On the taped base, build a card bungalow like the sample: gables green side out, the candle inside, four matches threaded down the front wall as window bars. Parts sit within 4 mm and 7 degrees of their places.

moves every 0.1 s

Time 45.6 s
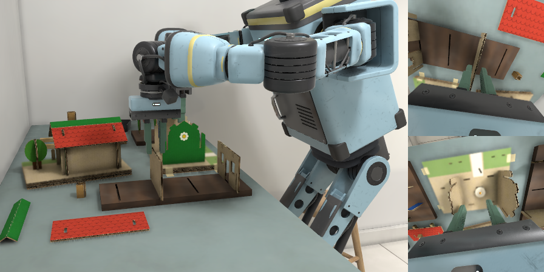C514 R483561551500600498541498409047e473516629 L473570482499600500404500471020e541515443

R498472529501478499500 L500517501e501504501
R497487533500475499500 L500512500
R496495535500474499500 L500508500
R496495535500473500500 L499503500
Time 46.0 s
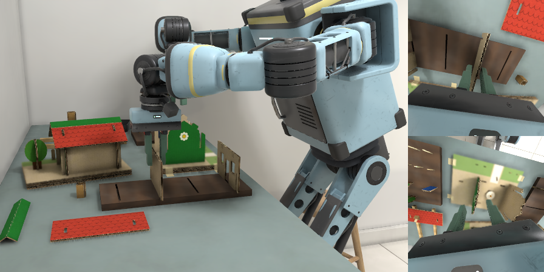C514 R481553565501600498570498429047e474511642 L473575482499600500404499471020e541517444

R497495535500473500500
R497495536501473500500 L500501500
R497495535501473500500
R496495535500473499500
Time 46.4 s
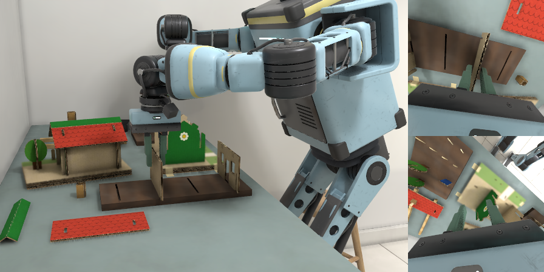C514 R480551580500600499593500462047e477510656 L473576482499600500404499471020e541517444

R496495535500474499500
R497495535500474500500
R497495531500476500500
R497496527500479500500
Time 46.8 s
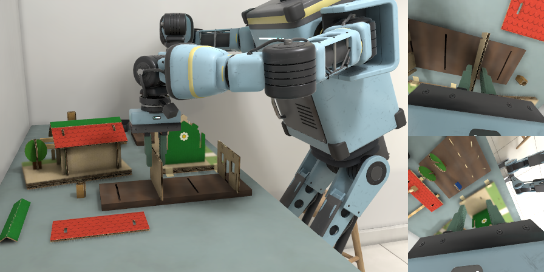C514 R478549594500600499600500499047e484510670 L473576482499600500404499471020e541517444

R498497523501482500500
R498497518501486500500
R499498513500490500500
R499499509500493500500
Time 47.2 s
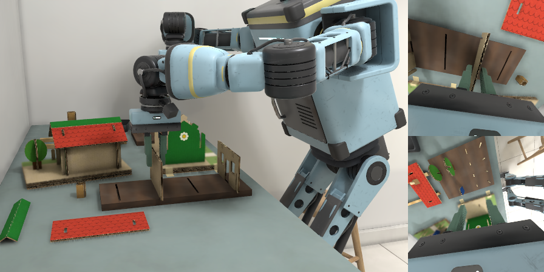C514 R477548603500600500598500521047e488509678 L473576482499600500404499471020e541517444

R499499508500494500500
R499498508500494500500
R499499505
hold
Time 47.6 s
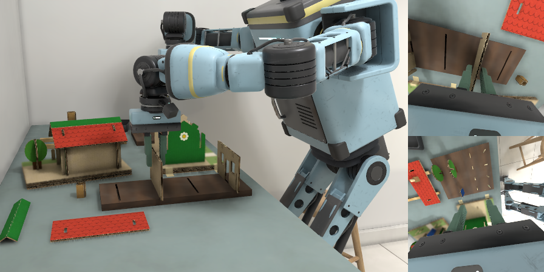C514 R477547606500600500596500529047e490509680 L473576482499600500404499471020e541517444

hold
hold
L500499501500501500500
L500498502500501500491
hold
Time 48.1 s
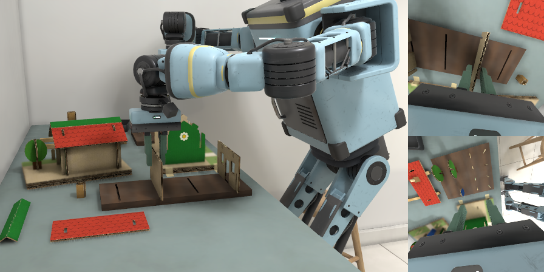C514 R477547606500600500596500529047e490509680 L473576482499600500404499472017e541517444

hold
L500500500500500500495
hold
L500500500500500500497
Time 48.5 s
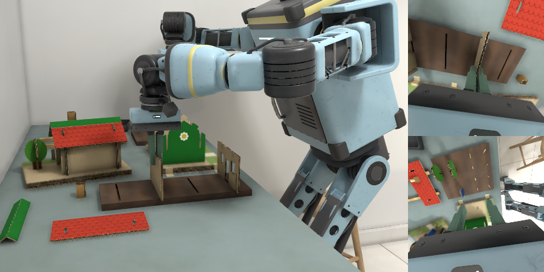C514 R477547606500600500596500529047e490509680 L473575482499600500404499472004e541517444

hold
hold
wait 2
L500490500
L499478503
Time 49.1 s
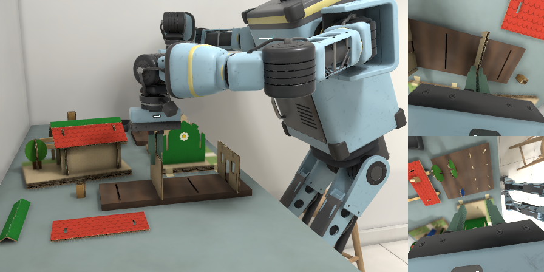C514 R476547606500600500596500529047e490509680 L473574482499600500404499472003e541516444

L494471515
L488471530
L482472544
L480474553e467487533
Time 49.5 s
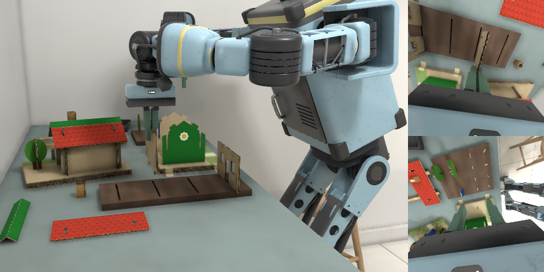C514 R477547606500600500596500529047e490509680 L468562494499600500404499472003e533512450

Re500496501 L484475559e468484537
L491474560
L501474560
L508476559
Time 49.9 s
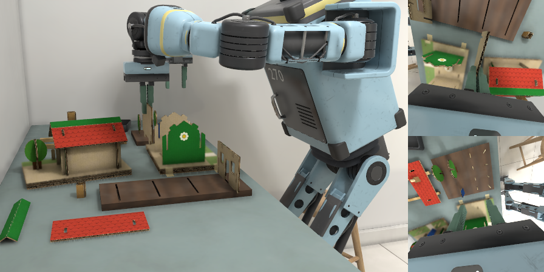C514 R477547606500600500596500529047e490508680 L464550520499600500404499472003e520506466

L512479554
L514485547e488490526
L512498537e492496519
L509508527
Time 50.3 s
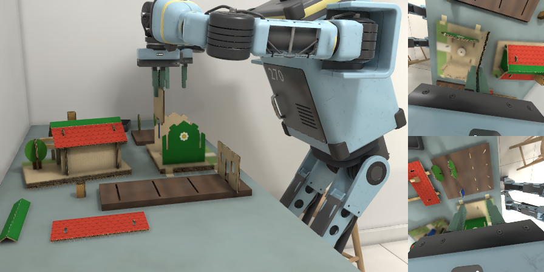C514 R477547606500600500596500529047e490508680 L469545540499600500404499472003e514502478

L505513514
L502513504
L500510500
L500505500
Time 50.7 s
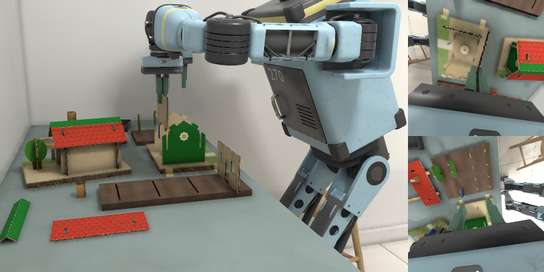C514 R477547606500600500596500529047e490508680 L471550544499600500404499472003e513505480

hold
L500501500
hold
hold
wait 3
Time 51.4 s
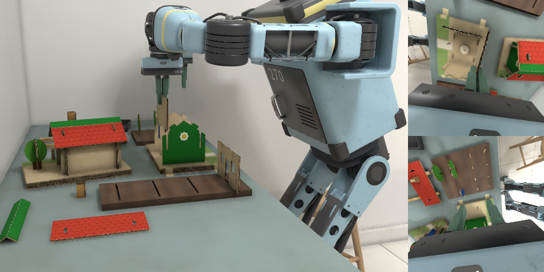C514 R477547606500600500596500529047e490508680 L471550544499600500404499472003e514506480

L500503500
L501507500
L501512500
L500516500
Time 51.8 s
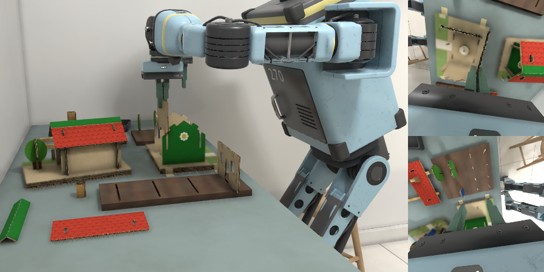C514 R477547606500600500596500529047e490508680 L471554544499600500404499472003e514507479

L500518500
L500518500
L500517500
L500517500
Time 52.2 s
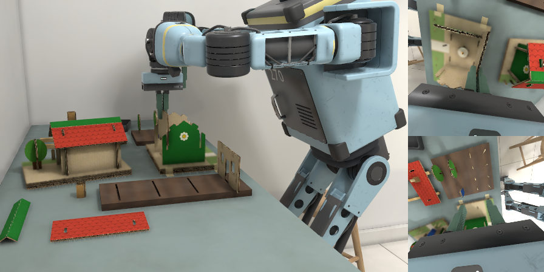C514 R477547606500600500596500529047e490508680 L471562544499600500404499472003e514512479

L500510500
hold
L500500500
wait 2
L500502500
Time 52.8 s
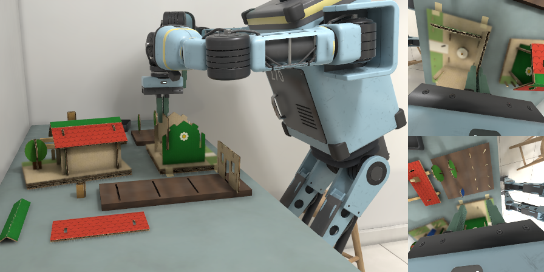C514 R477547606500600500596500529047e490508680 L471564544499600500404499472003e514513479

L500504500
L500506500
L500506500
L500505500
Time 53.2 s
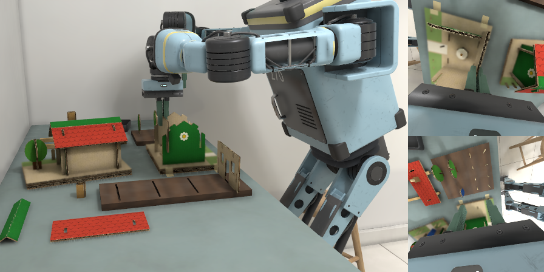C514 R477547606500600500596500529047e490508680 L471566544499600500404499472003e514514479

L500505500
L500506500
L500506500e500500500
L500505500e500499500
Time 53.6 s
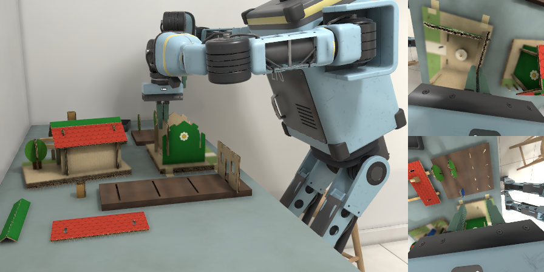C514 R477547606500600500596500529047e490508680 L471568544499600500404499472003e514515479

L500505500
L500506500
L500506500
L500505500
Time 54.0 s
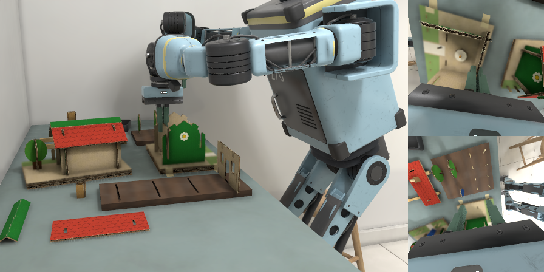C514 R477547606500600500596500529047e490508680 L471571544499600500404499472003e514516479

L500505500
L500505500
L500506500
L500506500
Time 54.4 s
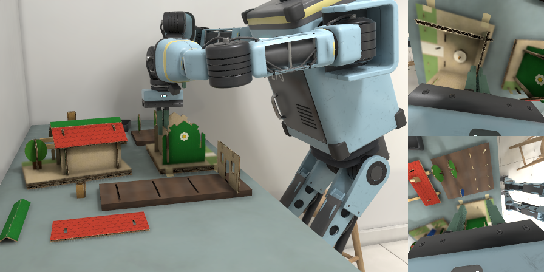C514 R477547606500600500596500529047e490508680 L471573544499600500404499472003e515517479

L500506500
L501506500
L501506500
L500505500500500499500
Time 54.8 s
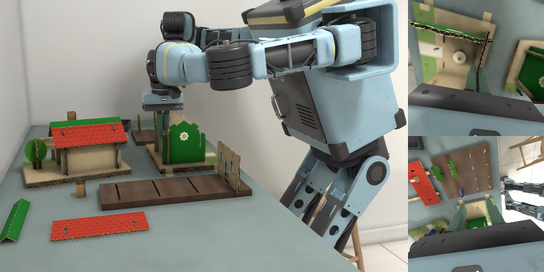C514 R477547606500600500596500529047e490508680 L471575544499600500404499472003e515519480

L500505500
L500505500
L500500500
hold
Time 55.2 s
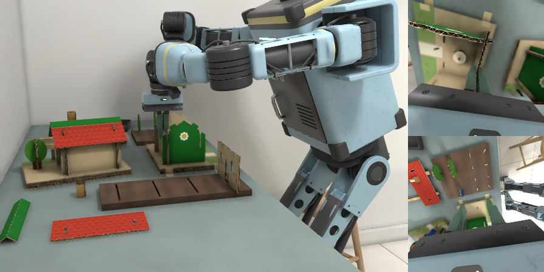C514 R477547606500600500596500529047e490508680 L471575544500600501404500472003e515519480

hold
hold
hold
hold
L500500500500500500517
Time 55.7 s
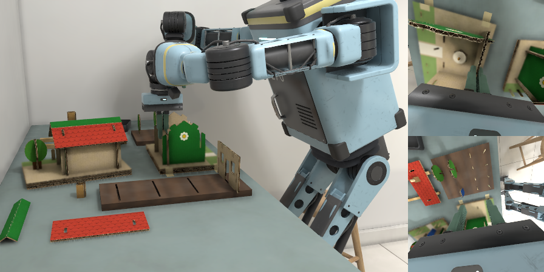C514 R477547606500600500596500529047e490508680 L471575544500600501404500472003e515519480

hold
hold
hold
hold
hold
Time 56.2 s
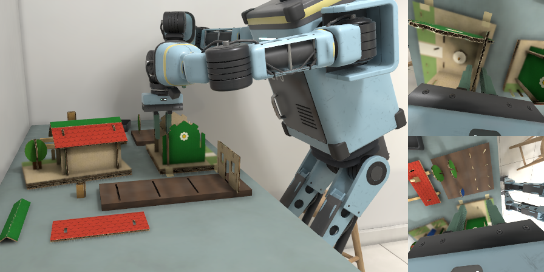C514 R477547606500600500596500529047e490508680 L471575544500600501404500472020e515519480

L500488500
L501475500
L502464498
L506460494
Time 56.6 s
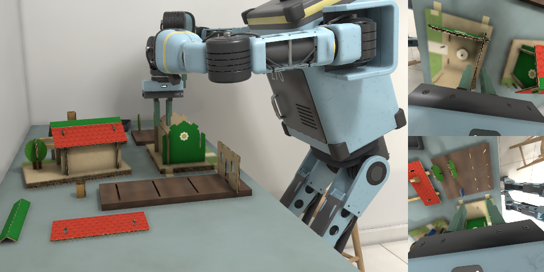C514 R477547606500600500596500529047e490508680 L472564543500600501404500472020e514515479

L519468479
L533482463e520491457
L540494455e528497449
L542501454e533501450
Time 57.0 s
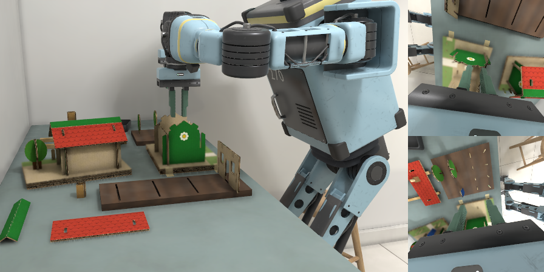C514 R477547606500600500596500529047e490508680 L486557528499600501404499472020e522510463

L542508455e537505453
L541510455
L542513455
L541514456499500500500
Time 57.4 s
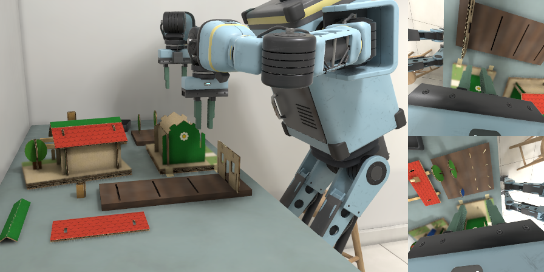C514 R476547606500600500596500529047e490508680 L503561509499600501404499472020e540513444

L537515460
L531515466
L523518476
L514521485
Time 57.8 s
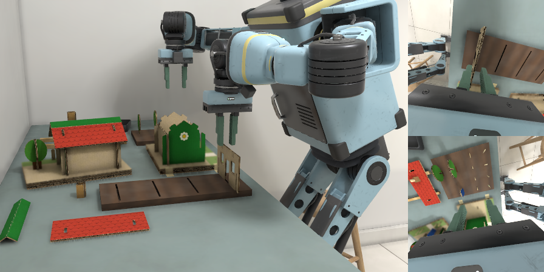C514 R477547606500600500596500529047e490508680 L515569496499600500404499472020e559515433

L507519493
L502514498
L500509500
L499505500
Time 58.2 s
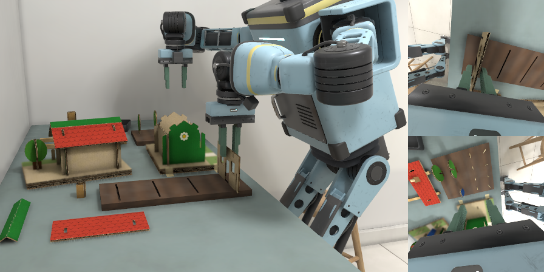C514 R477547606500600500596500529047e490508680 L516574495499600500404499472020e562518432

L499502500
hold
hold
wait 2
Le499496500
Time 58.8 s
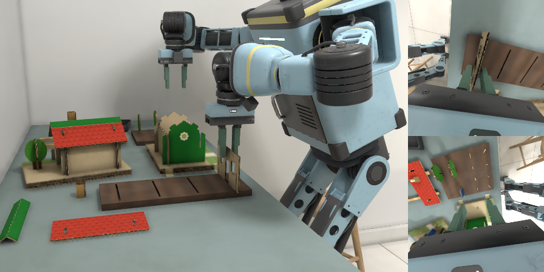C514 R477547606500600500596500529047e490508680 L516574495499600500404499472020e562518432

L499500500500499500491
hold
L500500500500500500494
L500500500500500500495
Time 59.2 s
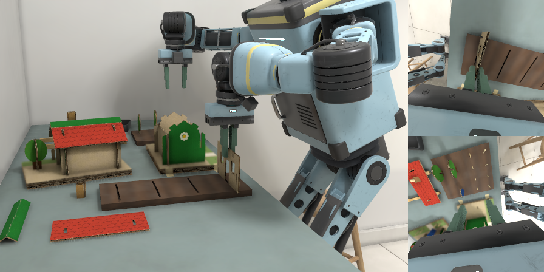C514 R477547606500600500596500529047e490508680 L516574495499600500404499472003e561517432

L500500500500500500497
hold
L500500500500500500497
hold
hold
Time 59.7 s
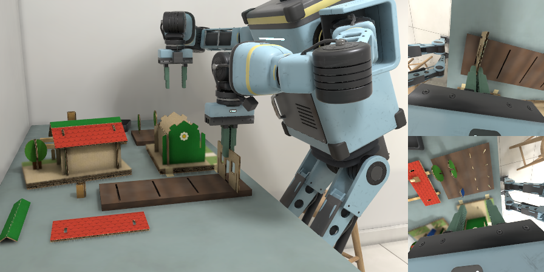C514 R477547606500600500596500529047e490508680 L516574495499600500404499472003e561517432

L500489500
L499477502
L495467512
L491463524
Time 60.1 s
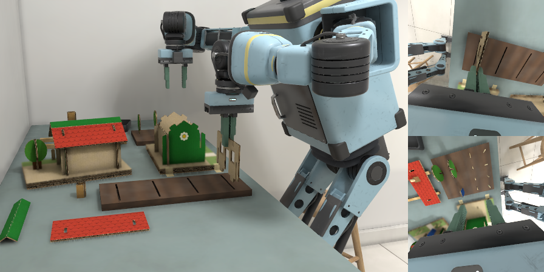C514 R477547606500600500596500529047e490508680 L515566497499600500404499471003e559514433

L486460536
L482459544e450479529
L480462550e448477537
L479467553e450480543
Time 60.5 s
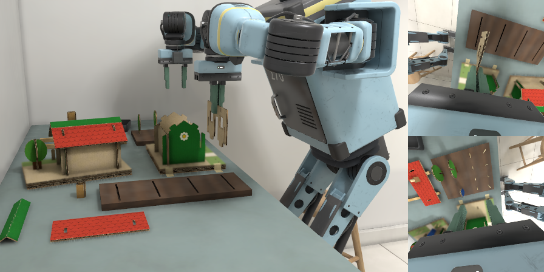C514 R477547606500600500596500529047e490508680 L508548515499600499404499471003e538506444

L478476556e454484547
L478486558
L479494554500500500500
L482502548
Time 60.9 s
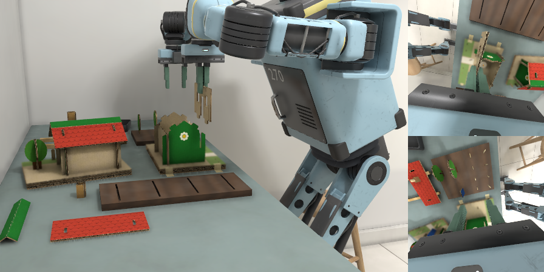C514 R476547606500600500596500529047e490508680 L499541539500600499404500471003e520500466

L486509536
L490515525
L494516513
L498514504
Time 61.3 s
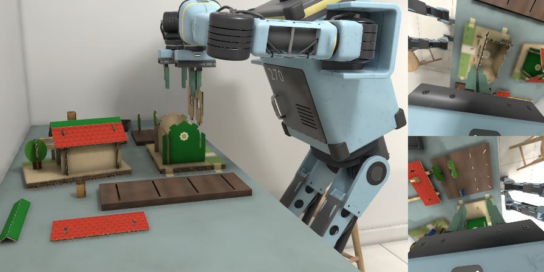C514 R477547606500600500596500529047e490508680 L494546551500600499404500471003e514503477

L500510500
L500505499
L500502500
L500501500
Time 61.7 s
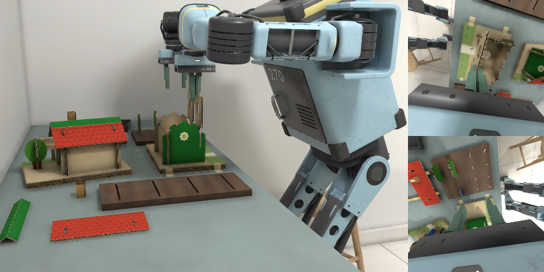C514 R477547606500600500596500529047e490508680 L494549551499600499404499471003e515504477

hold
hold
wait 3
L500503499
L499507499501501500500
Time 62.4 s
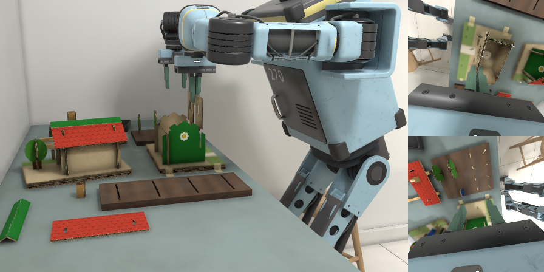C514 R477547606500600500596500529047e490508680 L494550551500600500404499472003e515505477

L499512500
L500516500e501505499
L500518500
L500517500
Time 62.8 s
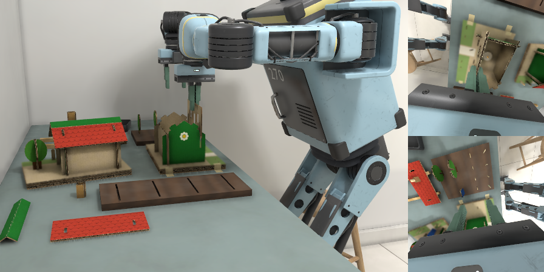C514 R477547606500600500596500529047e490508680 L494557551500600500404500472003e515507476

L500518499
L500515499
L500510500
hold
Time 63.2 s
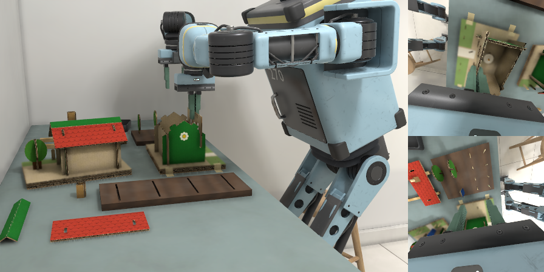C514 R477547606500600500596500529047e490508680 L494562551500600500404500472003e515511476

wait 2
L500501500
L500503500
L500505500
L500506500
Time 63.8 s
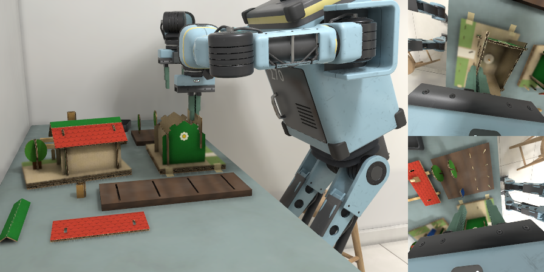C514 R477547606500600500596500529047e490508680 L494563551499600500404500472003e515512476

L500506500
L500506500
L500505500
L500505500
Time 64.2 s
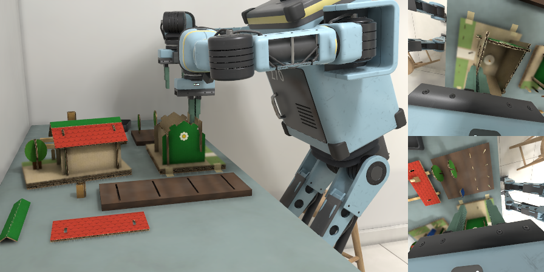C514 R477547606500600500596500529047e490508680 L494566551500600500404500472003e516513476

L500505500
L500506500
L500506500
L500505500
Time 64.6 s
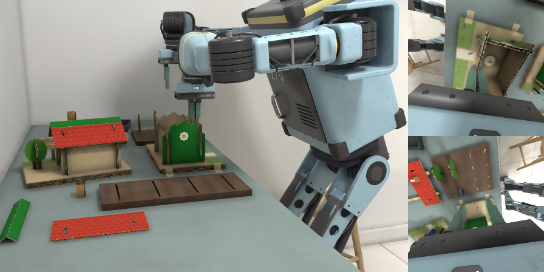C514 R477547606500600500596500529047e490508680 L494568551499600500404500472003e516515476

L500505500
L500506499
L500506499
L500505500
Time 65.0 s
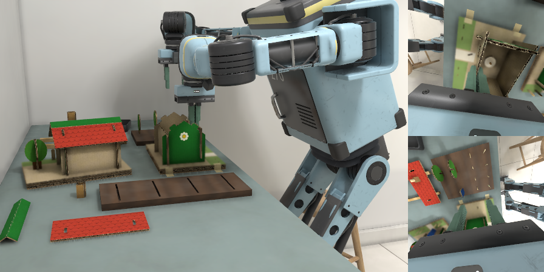C514 R477547606500600500596500529047e490508680 L494571550500600500404500472003e516516476

L500505500
L500506500
L500506500
L500506500
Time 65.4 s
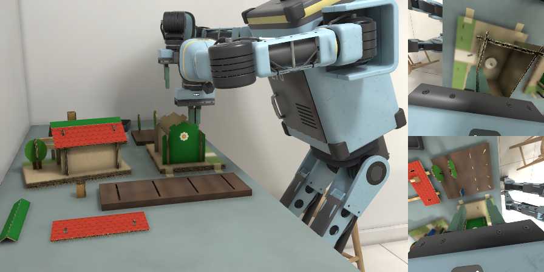C514 R477547606500600500596500529047e490508680 L494573551500600500404500472003e516518476

L500505500
L500506500
L500505500
L500500500
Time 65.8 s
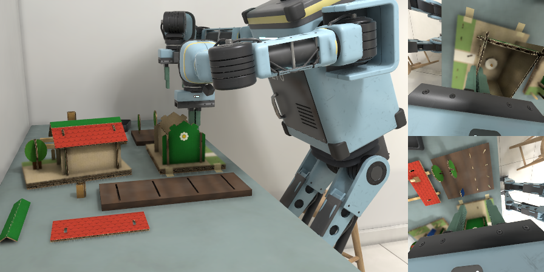C514 R477547606500600500596500529047e490508680 L494574551499600500404499472003e516518476

hold
hold
hold
hold
hold
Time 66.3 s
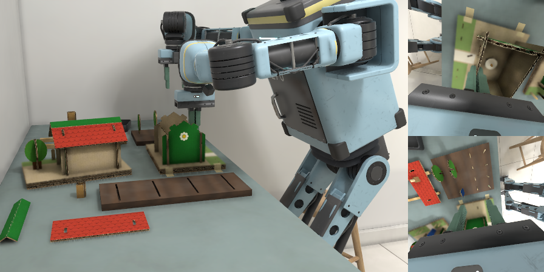C514 R477547606500600500596500529047e490508680 L494574551500600500404500472003e516518476

L500500500500500500517
hold
hold
hold
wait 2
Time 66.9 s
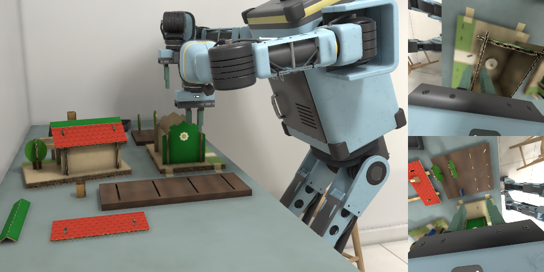C514 R477547606500600500596500529047e490508680 L494574551500600500404500472020e516518476

hold
hold
R505509501500500500467 L500488500
R510520503 L500476498
R516531504500500501500 L500469490
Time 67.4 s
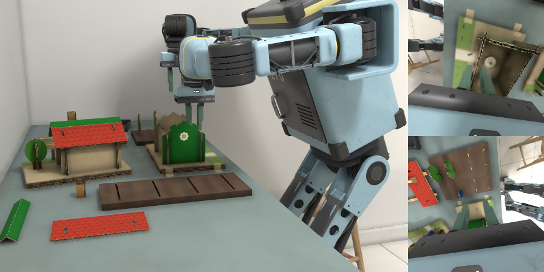C514 R479551606500600500596500529025e491510682 L494569550499600500404500472020e516516476

R519539505 L501467479
R521544505 L502472463
R519543505 L502479451
R515537504499500501500 L502486445e528490457
